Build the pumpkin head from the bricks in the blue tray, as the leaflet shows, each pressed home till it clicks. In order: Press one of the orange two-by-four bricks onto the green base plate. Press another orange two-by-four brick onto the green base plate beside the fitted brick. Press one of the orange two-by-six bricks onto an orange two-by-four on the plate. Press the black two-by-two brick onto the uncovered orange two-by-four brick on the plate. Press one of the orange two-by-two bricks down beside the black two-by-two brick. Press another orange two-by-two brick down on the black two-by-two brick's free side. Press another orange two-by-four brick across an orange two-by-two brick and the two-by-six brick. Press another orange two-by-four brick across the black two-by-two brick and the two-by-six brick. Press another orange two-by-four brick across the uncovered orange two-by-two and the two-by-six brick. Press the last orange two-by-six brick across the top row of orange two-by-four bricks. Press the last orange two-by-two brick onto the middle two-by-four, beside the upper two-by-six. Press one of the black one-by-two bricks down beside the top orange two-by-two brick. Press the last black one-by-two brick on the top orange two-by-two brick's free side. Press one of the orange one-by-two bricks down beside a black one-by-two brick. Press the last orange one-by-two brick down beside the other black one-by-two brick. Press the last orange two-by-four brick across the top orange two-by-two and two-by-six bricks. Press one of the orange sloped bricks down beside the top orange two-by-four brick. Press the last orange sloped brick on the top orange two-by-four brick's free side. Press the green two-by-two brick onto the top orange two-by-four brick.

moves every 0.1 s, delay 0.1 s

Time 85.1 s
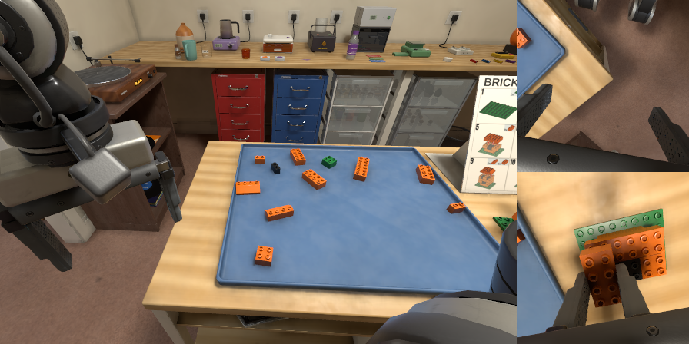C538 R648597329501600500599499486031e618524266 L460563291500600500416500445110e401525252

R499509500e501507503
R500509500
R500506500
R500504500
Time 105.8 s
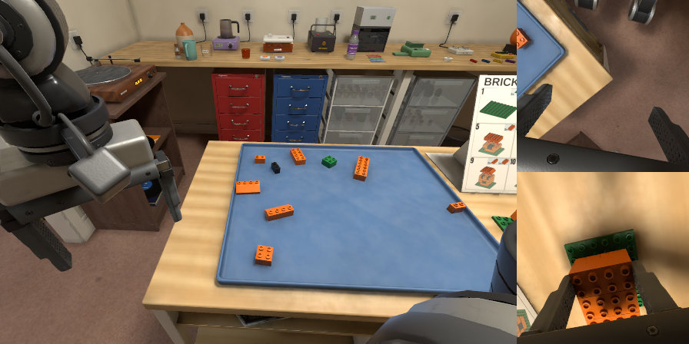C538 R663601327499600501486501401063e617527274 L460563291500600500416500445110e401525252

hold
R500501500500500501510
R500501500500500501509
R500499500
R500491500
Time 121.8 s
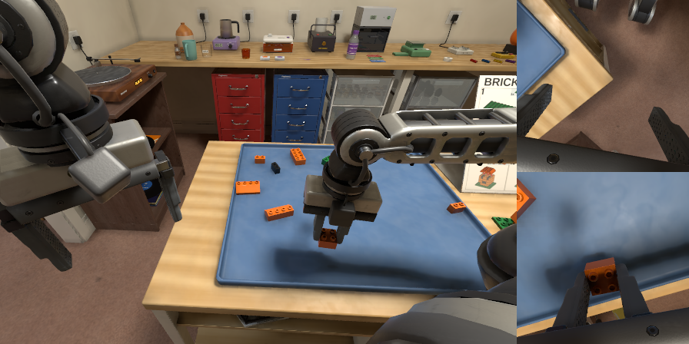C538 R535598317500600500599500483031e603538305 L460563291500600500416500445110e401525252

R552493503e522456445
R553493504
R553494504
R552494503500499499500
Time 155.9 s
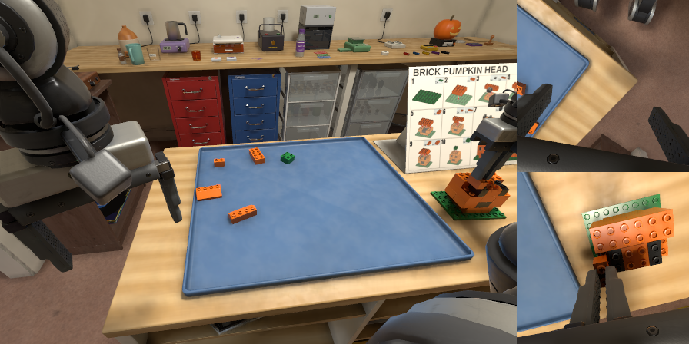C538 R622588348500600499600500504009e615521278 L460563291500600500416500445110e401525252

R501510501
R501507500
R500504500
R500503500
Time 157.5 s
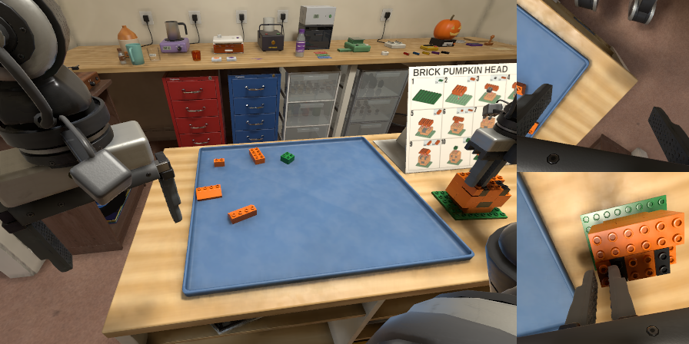C538 R623593349500600500600500504015e615522279 L460563291500600500416500445110e401525252

R497491500
R491495499
R490501499
R495505499
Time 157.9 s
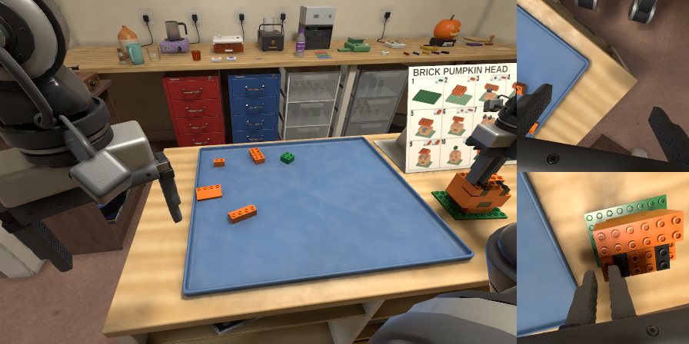C538 R621590349500600500600500505015e615521278 L460563291500600500416500445110e401525252

R499508499e501505500
R500509499
R500508500
R499508499
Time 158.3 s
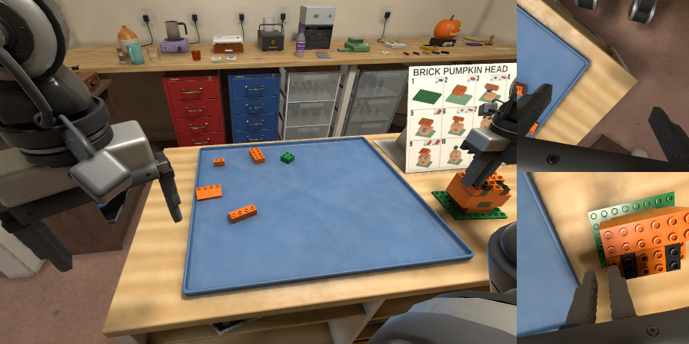C538 R620593348500600500600500504015e615522278 L460563291500600500416500445110e401525252

R499509499
hold
R499506500
R499501500
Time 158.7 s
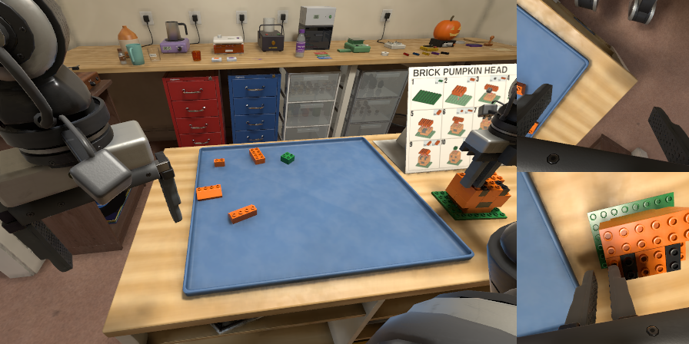C538 R620593349501600501600499504015e615522278 L460563291500600500416500445110e402525253

R500498501
hold
hold
R500499500
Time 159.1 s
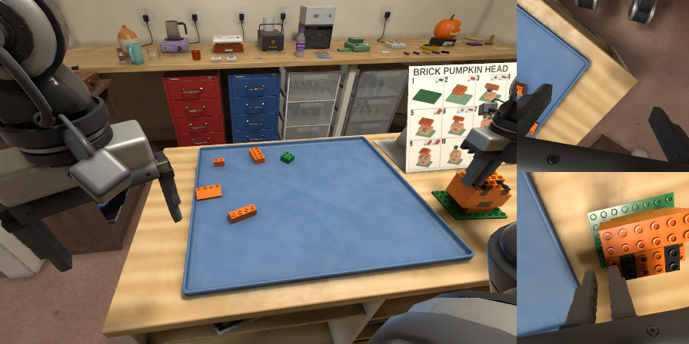C538 R620592348500600500600500505015e615522278 L460563291500600500416500445110e401525252

hold
R498496501500501500507
R496490502500502500500
R487489507500508500500
R473494515500516500500
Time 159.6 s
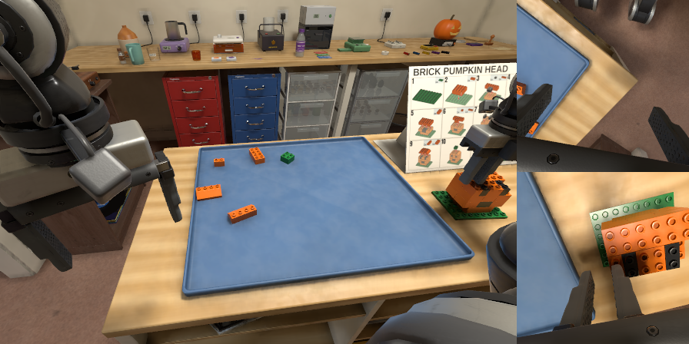C538 R619590349500600500600500503022e615521278 L460563291500600500416500445110e401525252

R460500521500522500500
R453506525500526500500
R450509527500528500500
R449510527500529500500
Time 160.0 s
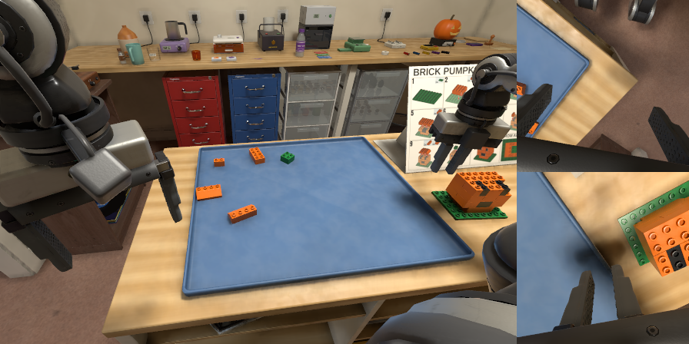C538 R603589357500600500596500473022e613524287 L460563291500600500416500445110e401525252

R449510527500529500500
R449510527500529500500
R449510528500529500500
R449509528500529500500
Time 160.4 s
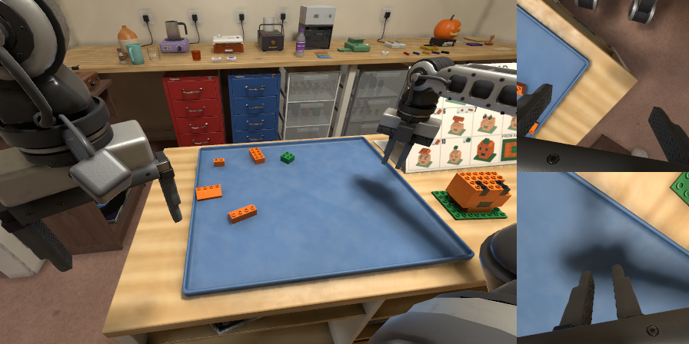C538 R581594369500600499576500435022e606535302 L460563291500600500416500445110e401525252

R449509527501529500500e467524533
R449509527501529500500e462520532
R449509528500529500500e456518531
R449510527500529500500e452514529
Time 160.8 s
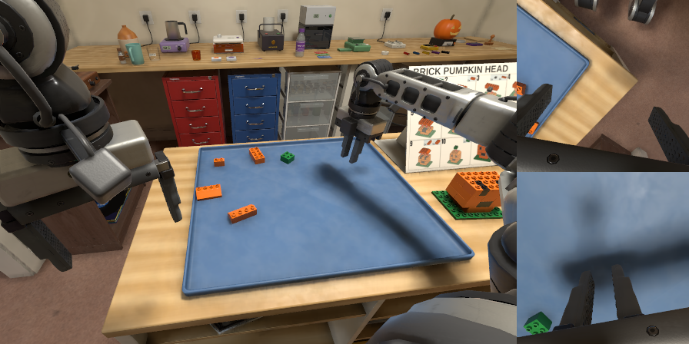C538 R558598381500600500541500409022e591546317 L460563291500600500416500445110e401525252

R450510527501528500500
R451509526501528500500
R458508522500524500500
R470506516500517500500
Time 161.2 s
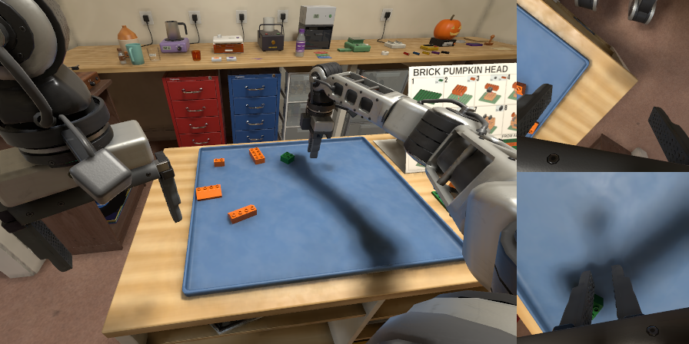C538 R536602393500600500499500400022e568551329 L460563291500600500416500445110e401525252

R483503509501510500500
R494501504
hold
R500500500
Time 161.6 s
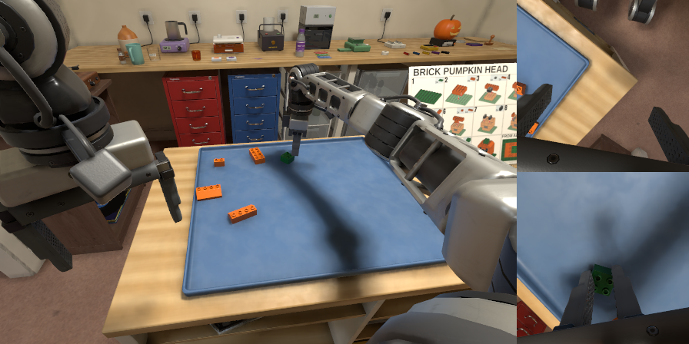C538 R528603398500600500481500402022e556550332 L460563291500600500416500445110e401525252

hold
B500500504
B500500517
B500500534
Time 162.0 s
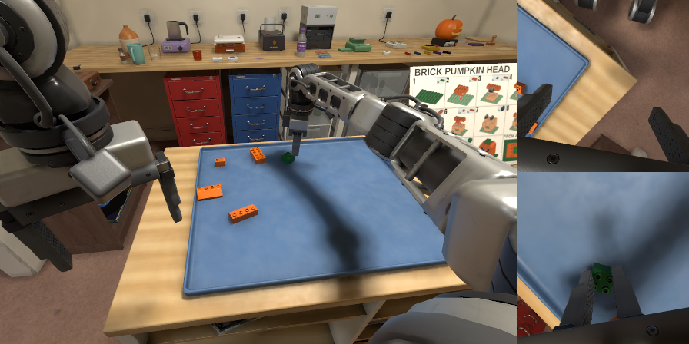C538 R528604398500600500482500402022e557550331 L460563291500600500416500445110e401525253

R498500500 B500500549
R498500500 L499500499 B500500559
R498500500 B500500565
B500500564
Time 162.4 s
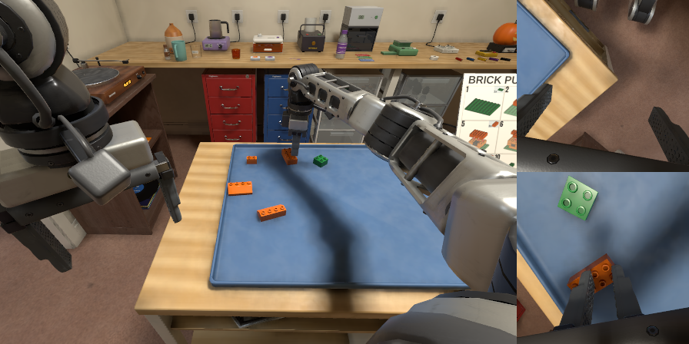C538 R527604398499600500482500402022e556550332 L460563291500600500416500445110e401525252

B500500558
B500500546
R502500500 B500500531
B500500513
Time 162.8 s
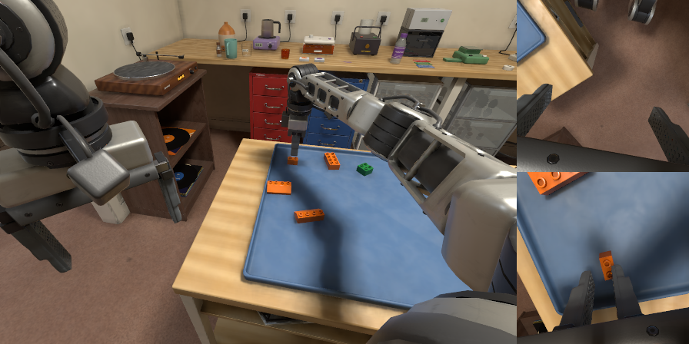C538 R527604398500600500482500402022e557550331 L460563291500600500416500445110e402525253

R503500500 L501500501
hold
R500500500
hold
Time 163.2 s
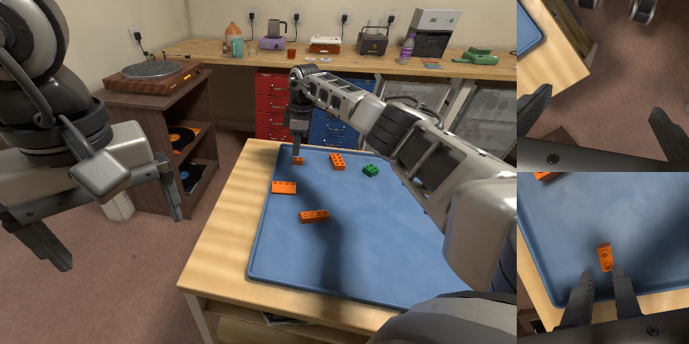C538 R528603398500600500482500402022e556550332 L460563291500600500416500445110e401525252

hold
hold
R503504497
R506507494500501500500
R507510495
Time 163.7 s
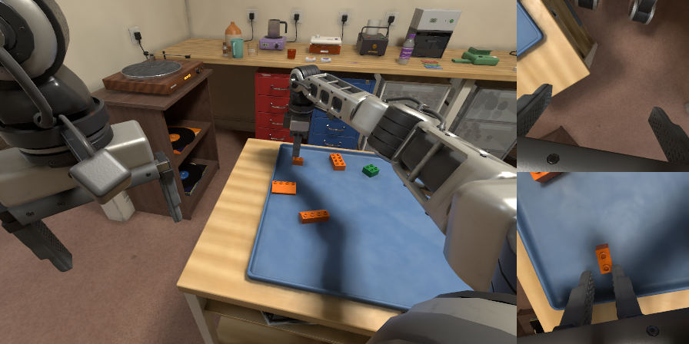C538 R528605397500600500482500402022e557551331 L460563291500600500416500445110e401525252

R504510497
hold
R500501500
R500500500
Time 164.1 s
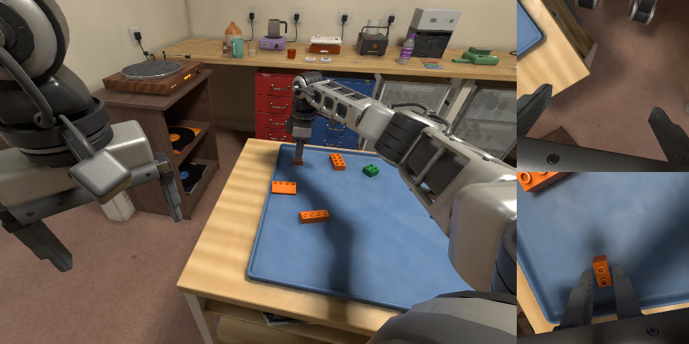C538 R530608396500600500481500402022e561553330 L460563291500600500416500445110e401525252

hold
R500500500500500500479
hold
hold
hold
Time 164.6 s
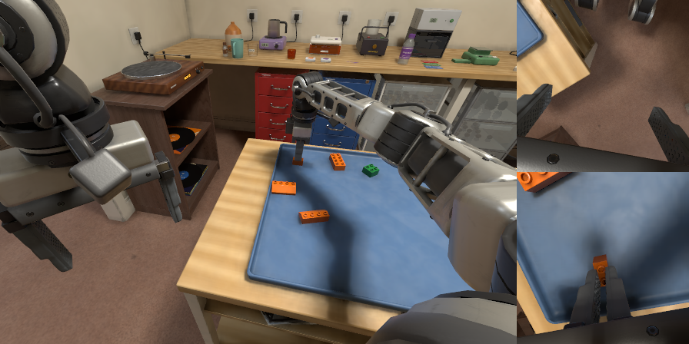C538 R530608396500600500481500402009e561553330 L460563291500600500416500445110e401525252

R500499500
R500492500
R502484499
R511481493500497500500
R522482485500494500500
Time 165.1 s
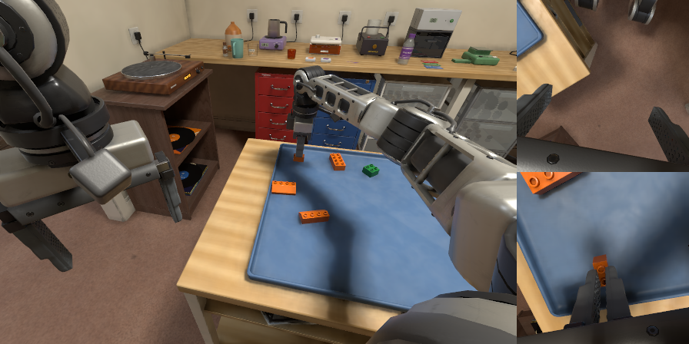C538 R531603395500600500481500402009e561552330 L460563291500600500416500445110e401525252

R534486478500491500500
R541489473499488500500
R544492471499487500500
R545494470499488500500
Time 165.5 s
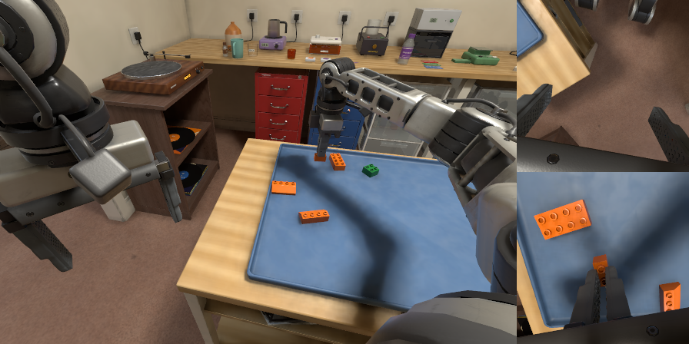C538 R546597385500600500497500400009e579549324 L460563291500600500416500445110e401525252

R545495470500488500500
R544495470500487500500
R544494470499487500500
R544494471499488500500
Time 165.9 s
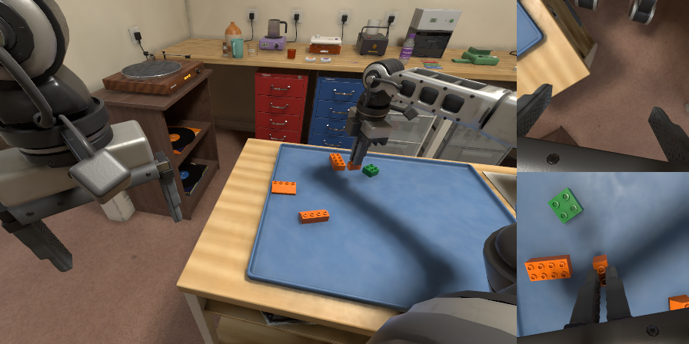C538 R566595372500600501516501401009e599542310 L460563291500600500416500445110e401525252

R545495471499488500500
R545495471500487500500
R544494471500487500500e516472463
R544494471500488500500e513478463
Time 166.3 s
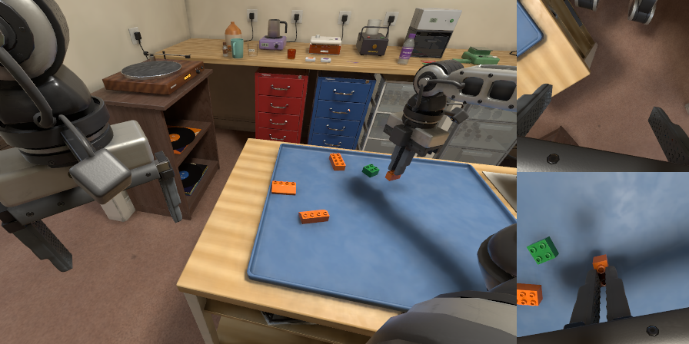C538 R585593359500600500534500406009e610528294 L460563291500600500416500445110e401525252

R545494471500488500500
R545494470499487500500
R544494470499487500500
R544495471500488499500
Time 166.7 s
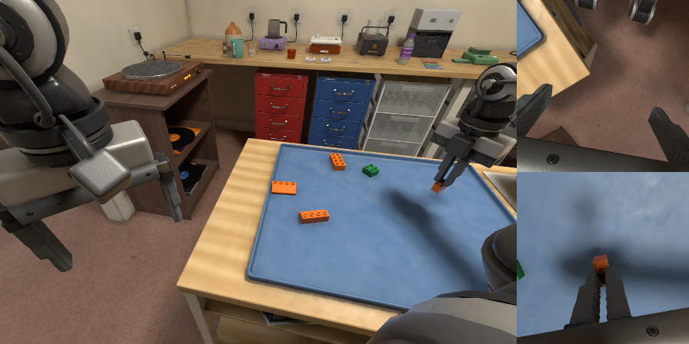C538 R605590346500600500551500414009e614518278 L460563291500600500416500445110e401525252

R545495471500488499500e503493470
R545494471500487500500e503498472
R545494471500487500500e502500474
R544494471500487500500e501501477
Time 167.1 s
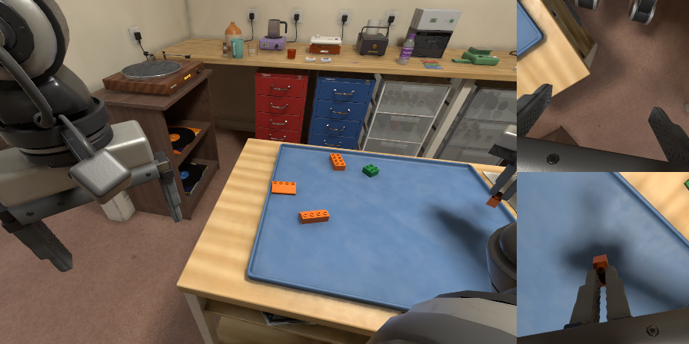C538 R625588333500600500567500425009e616515265 L460563291500600500416500445110e401525252

R544494471500487500500e501502480
R545495470499487499500e501504483
R545495470499487499500
R544494471500487500500
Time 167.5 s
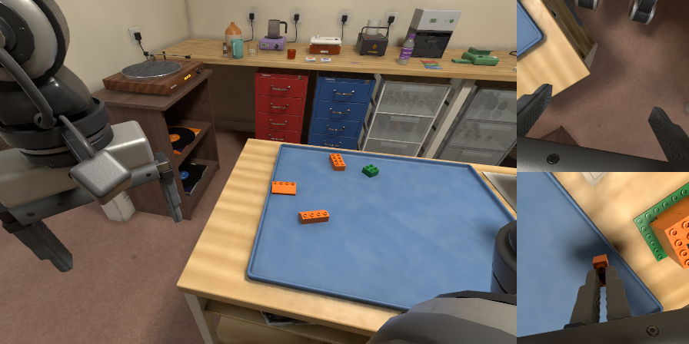C538 R644585320500600500580500440009e616516256 L460563291500600500416500445110e401525252

R544494471500487500500
R545495471500487499500
R545495471500487499500
R543496471500488499500
